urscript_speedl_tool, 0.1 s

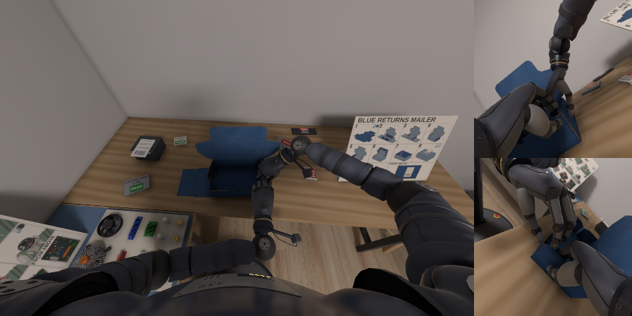R 135 621 353, 0 100 1, -97 0 -23, 2, tips 20 51 120, 23 70 128, 3 66 126, -13 62 125, -27 60 110. L 114 581 295, 7 64 76, -6 76 -64, 22, tips 15 -27 124, 21 -65 126, 4 -64 125, -13 -65 122, -28 -67 110. Base. Head -1 52. Camera 665, 0 79 61, 100 0 0

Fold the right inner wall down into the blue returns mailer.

speedl(in_tool([0.000, 0.000, 0.000, 0.00, 0.00, 0.00]), a=5) # right
rq_move(255) # right
set_thumb([0.000, 0.000, 0.000]) # right
set_index([0.000, 0.000, 0.000]) # right
set_middle([0.000, 0.000, 0.000]) # right
set_ring([0.000, 0.000, 0.000]) # right
set_little([0.000, 0.000, 0.000]) # right
speedl(in_tool([-0.005, 0.017, 0.022, 0.00, 0.00, 0.00]), a=5) # left
rq_move(204) # left
set_thumb([-0.004, -0.015, 0.011]) # left
set_index([0.000, 0.000, 0.000]) # left
set_middle([0.000, 0.000, 0.000]) # left
set_ring([0.000, 0.000, 0.000]) # left
set_little([0.000, 0.000, 0.000]) # left
set_base([0.000, 0.000, 0.00])
set_head([0.00, 0.00])
